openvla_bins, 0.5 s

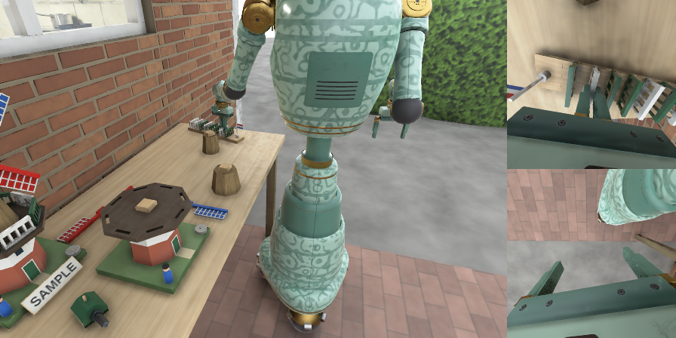R 584 -146 1239, 0 86 51, -100 -3 5, 110. L -162 -224 1558, 1 85 53, -84 -28 46, 7. Base. Camera 1402, -1 -86 -51

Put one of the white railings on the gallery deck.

128 128 128 128 128 128 255 128 115 120 128 128 128 1 128 128 128
